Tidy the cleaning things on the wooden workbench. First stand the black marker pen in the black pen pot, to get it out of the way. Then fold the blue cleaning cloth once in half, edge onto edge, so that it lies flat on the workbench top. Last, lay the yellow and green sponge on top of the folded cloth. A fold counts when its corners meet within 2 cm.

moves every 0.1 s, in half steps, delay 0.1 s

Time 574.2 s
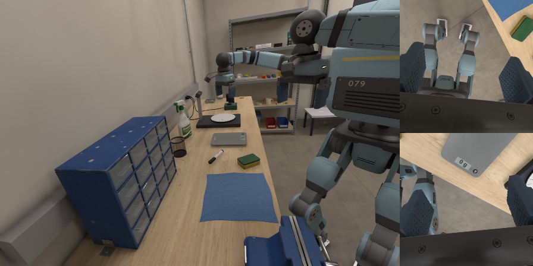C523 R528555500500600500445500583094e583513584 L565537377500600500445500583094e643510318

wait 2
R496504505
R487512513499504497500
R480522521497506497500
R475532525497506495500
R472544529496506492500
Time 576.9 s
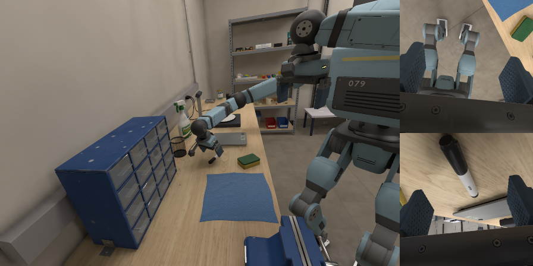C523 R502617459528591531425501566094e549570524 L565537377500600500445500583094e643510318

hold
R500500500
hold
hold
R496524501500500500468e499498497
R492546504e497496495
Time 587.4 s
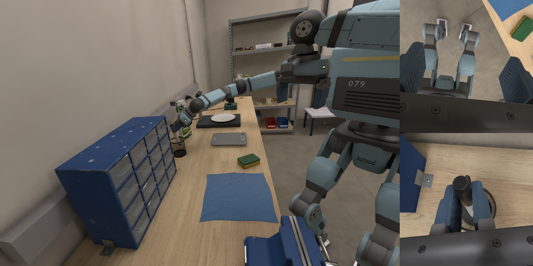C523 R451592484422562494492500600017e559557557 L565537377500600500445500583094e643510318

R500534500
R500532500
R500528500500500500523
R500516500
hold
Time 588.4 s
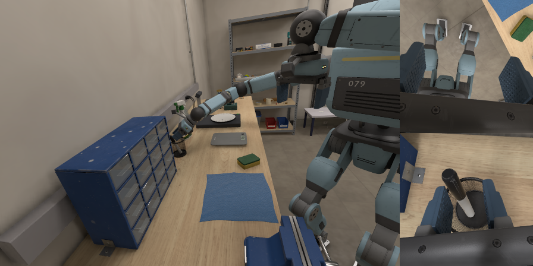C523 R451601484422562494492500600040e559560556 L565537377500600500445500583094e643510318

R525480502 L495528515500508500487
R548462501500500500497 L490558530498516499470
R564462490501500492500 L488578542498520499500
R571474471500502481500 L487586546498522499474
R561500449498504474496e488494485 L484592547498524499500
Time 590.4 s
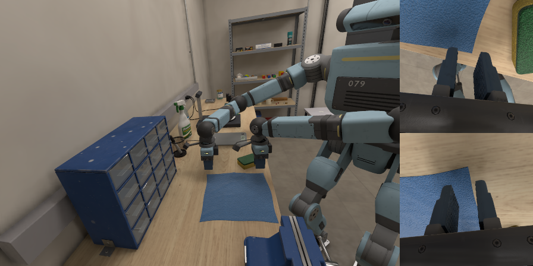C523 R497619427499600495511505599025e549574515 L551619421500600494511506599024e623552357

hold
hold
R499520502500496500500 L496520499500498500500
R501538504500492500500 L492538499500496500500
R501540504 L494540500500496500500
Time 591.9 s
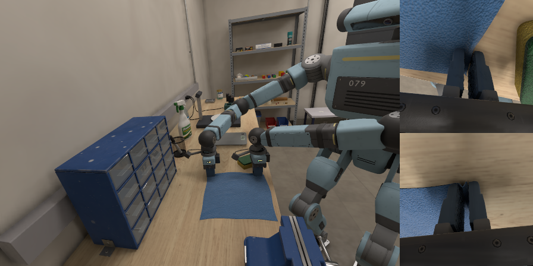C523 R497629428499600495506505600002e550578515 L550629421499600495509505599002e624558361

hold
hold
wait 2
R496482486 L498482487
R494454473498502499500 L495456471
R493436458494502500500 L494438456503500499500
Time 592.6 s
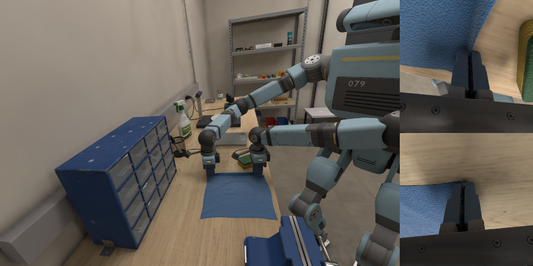C523 R496625425500600494507506600002e549576513 L549625418499600495509505599002e624555357

R495432450493502502500 L495434450
R492436442493502502500e487474458 L494438443
R490446434491500501500 L492446436503502499500
R490458429491502501500 L490458429
R490466423489502503500 L490468423
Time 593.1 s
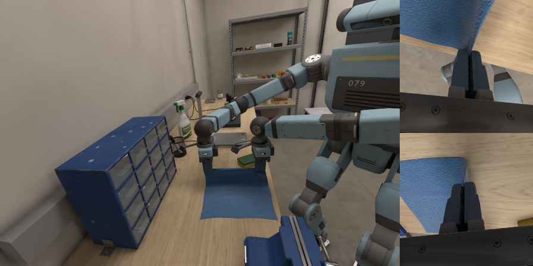C523 R495610410499599487508513599002e547572503 L547610404500600497510503599002e625547347

R489478418489502503500 L488482420502500501500
R488494416489502503500 L489496418503502499500
R487512418487504502500 L488516420503502499500
R489528425484504503500 L488530427503502499500
R492532442484502503500 L493534445502502501500
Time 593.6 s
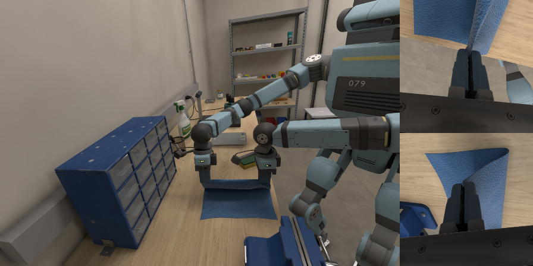C523 R492608388497597476510524597002e547570484 L544609382500600499511501599002e630545335

R494526460489502503500 L495526463502500501500
R496514480493502502500 L498514480
hold
R499502502
hold
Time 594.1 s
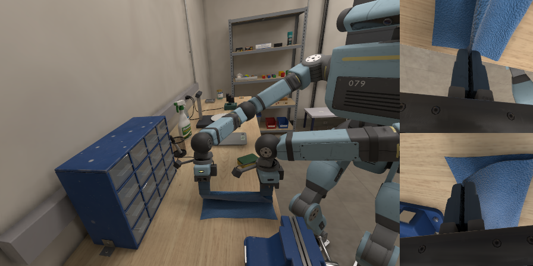C523 R490612380495595469511531594002e550572477 L543614375500600500511500599002e632549332

hold
R500500500
R499510489 L499512489
R495528471 L495530469
R493542458 L493542458
R494546456 L493546458
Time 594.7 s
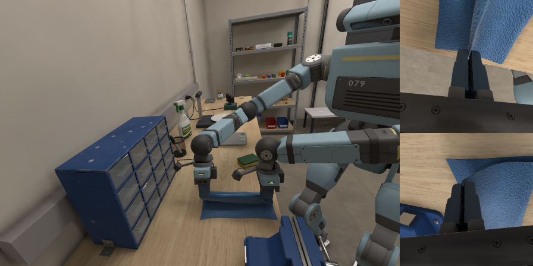C523 R490615378495595469511531594002e551572473 L543617372500600500511500599002e633550332

R497542465 L496542467
R497538476 L499538477
R498528487 L498528487
L499514496
hold
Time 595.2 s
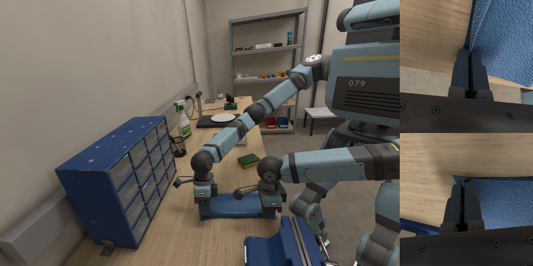C523 R489627369495595469511531594002e556572459 L542628364500600500511500599002e633556333

hold
R500500500
hold
R500500500501500498518 L500502500500500500518
hold
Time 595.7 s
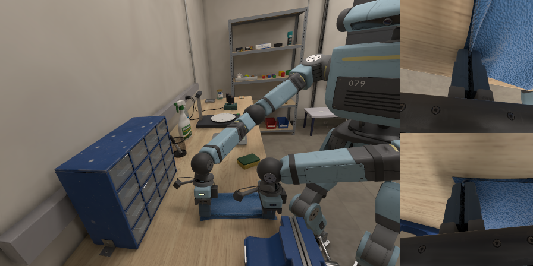C523 R489627369495595469511531594002e556572459 L542628364500600500511500599002e634556333

hold
hold
hold
hold
R501484503 L499484496
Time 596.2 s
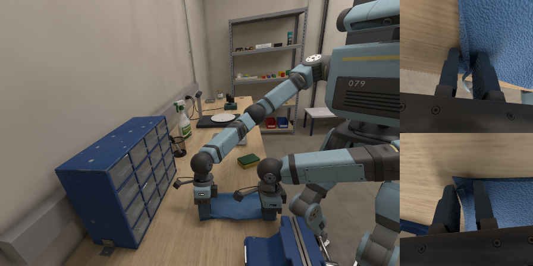C523 R489627369496595470511531595020e556572459 L542628364500600500511500599020e634556333

R502454507e483488532 L501456492
R513438525502496501515 L508432484
R536442550506490502500 L523422476
R553454568508486501531 L537420466
R559466576511484499500 L545426460
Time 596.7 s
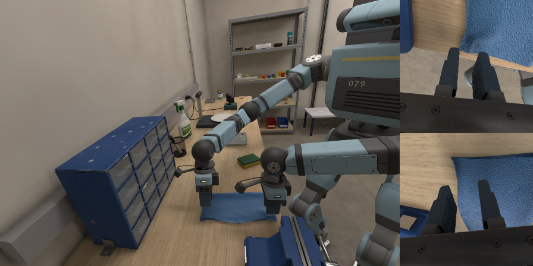C523 R494614377496596472506528596046e550572477 L545613359500600500511500599020e638546322

R561474577511484499516 L550430457
R563476578511484499500e489502591 L552432458
R564480580511484499516 L554430459
R563486582511484499500 L554430459
R563492582513484500504 L552432458
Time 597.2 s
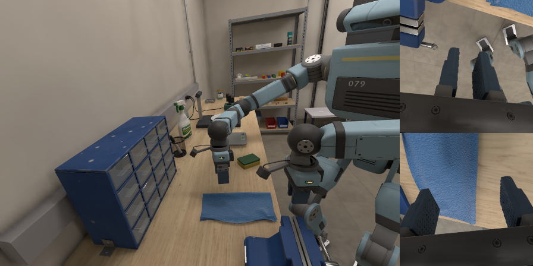C523 R509607396498598480493520598084e548574498 L558595349499600500511500599020e649537308

R562500581513484500500 L549436459
R562506580511484499500e508496578 L543444466
R564512580509484499500e512494580 L532458473
R563520582509486499500 L520474483
R562526580511486499500 L508490494
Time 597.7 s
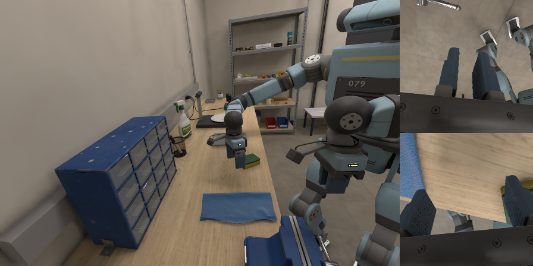C523 R527607418500599490479510597088e549573520 L570579339499600500511500599020e661529297

R559526576511486499500
R558526574509486499500
R550524565508488501500
R538518550506492500500
R523512531504496499500
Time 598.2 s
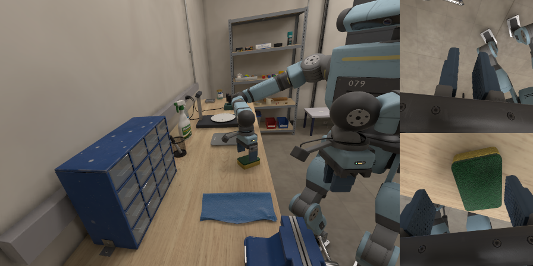C523 R544614440499600499466501594088e556572541 L571577338500600500511500599020e662528297

hold
hold
R500500500
hold
R497514501
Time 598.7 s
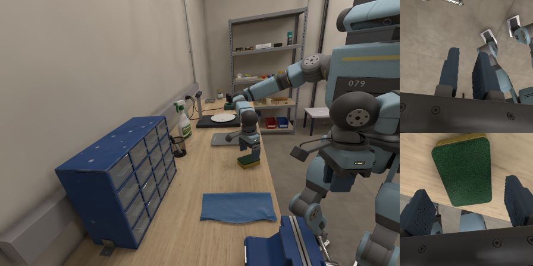C523 R546616443500600500465500594088e556572542 L571578338500600500511500599020e662528297

R494538500500504500500
R494554500
R497554501e504512499
R500538500
R500516500
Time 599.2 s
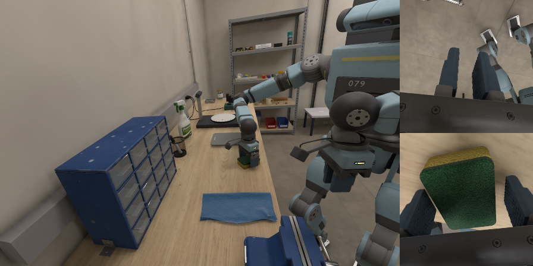C523 R545627443500600500466500594088e558575542 L571578338500600500511500599020e662529297

hold
hold
R500500500500500500464
hold
hold
hold
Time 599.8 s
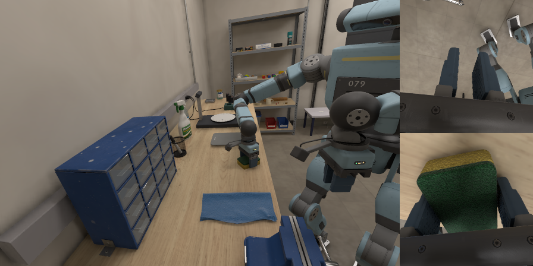C523 R545628443500600500466500594059e558575542 L571578338500600500511500599020e662529297

hold
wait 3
R499468497
R495438490500504500500
R484442459500510500500
R471464427500516500500
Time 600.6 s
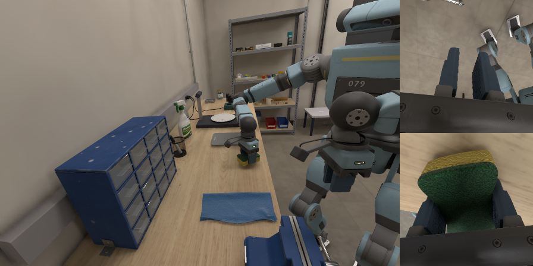C523 R544621442500600500468500595053e557574541 L571578338500600500511500599020e662529297

R461484409500520500500
R457496406500522500500 L499502497
R460500405500520500500e482510401
R462498405499520502500e485504400
R460498405499520502500e491504400
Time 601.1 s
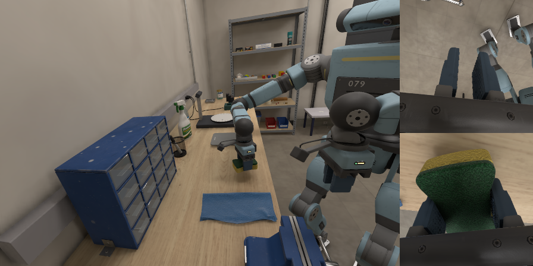C523 R533616416500600500487500599053e550578512 L571577338500600500511500599020e662529297

R460502405500520500500e495500399
R458500404500518500500
R460500405499518502500
R461502407499518502500
R464508412499516502500
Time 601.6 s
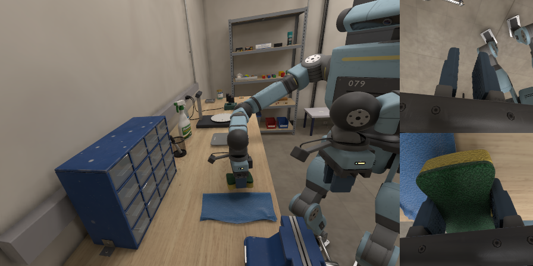C523 R524616393501600501503499600053e550577489 L571578338500600500511500599020e662528297

R473526436497512501500
R483544463497506501500
R490548484499502502500
R497540495 L499498502
R500522500
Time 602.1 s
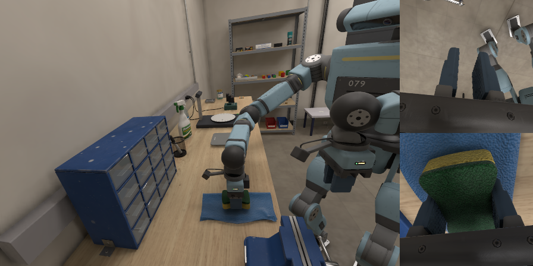C523 R517624378500600500513500599053e554578470 L571578338500600500511500599020e662528297

R500506500
hold
hold
R500500500500500500524
hold
hold
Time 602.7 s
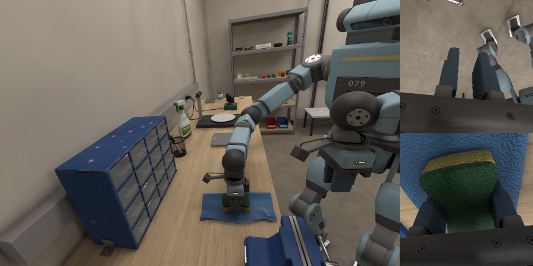C523 R517626378500600500513500599057e554578471 L571577338500600500511500599020e662528297

hold
hold
hold
R500482500
R499448502e485476508
R499422515
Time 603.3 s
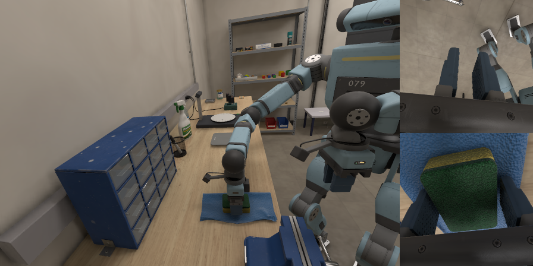C523 R517625378500600500513500599077e554578471 L571577338500600500511500599020e662528297

R501412536
R502418558
R502432577
R503440587
R502442589e484482587
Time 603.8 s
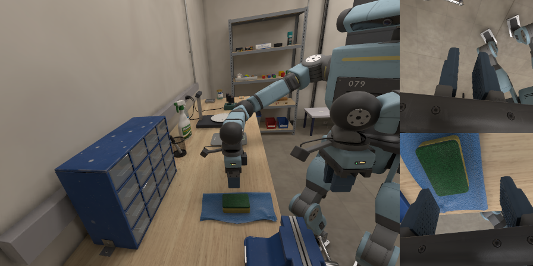C523 R518603389499600500513500599077e548571484 L571577338500600500511500599020e662529297

R502450577
R503462560
R503480537
R499492515
R499500502
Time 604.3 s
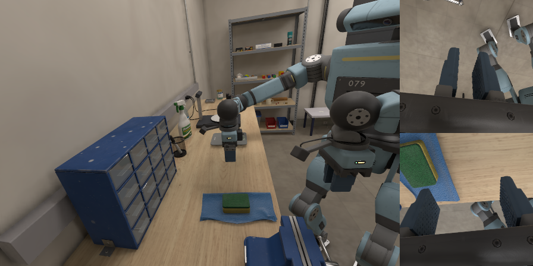C523 R518591407500600500513500599077e545568501 L571577338500600500511500599020e662528297

hold
hold
R500500500
hold
R500500500
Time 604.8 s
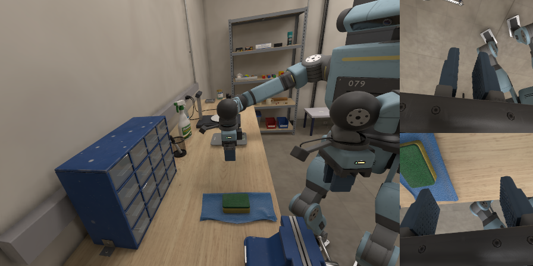C523 R518591408500600500513500599077e545568501 L571577338500600500511500599020e662528297

hold
hold
hold
hold
hold
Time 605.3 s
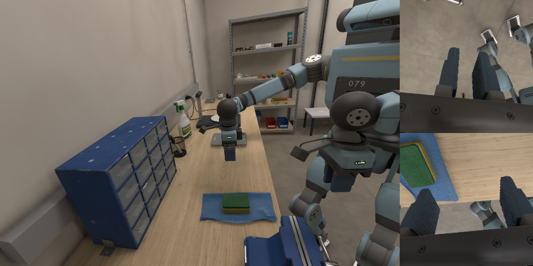C523 R518591408500600500513500599077e545568501 L571577338500600500511500599020e662528297

done
